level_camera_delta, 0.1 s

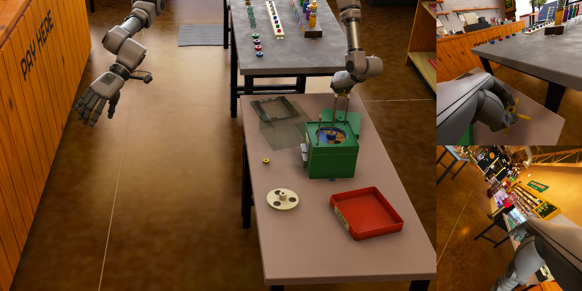R -361 896 1397, -36 90 -24, -35 -37 -86, 96, tips 15 -12 123, 26 105 124, 5 106 125, -16 106 122, -40 102 103. L 496 1119 1945, 17 91 37, 90 1 -43, 13, tips 15 -33 124, 22 -61 125, 5 -60 126, -12 -43 56, -28 -40 51. Base. Camera 1179, 0 58 81, 100 1 0

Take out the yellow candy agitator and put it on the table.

R501500499500500500500t500500500 L500528502500503499488t501484495i499509497m500509495r500500500l500500500 B500500500
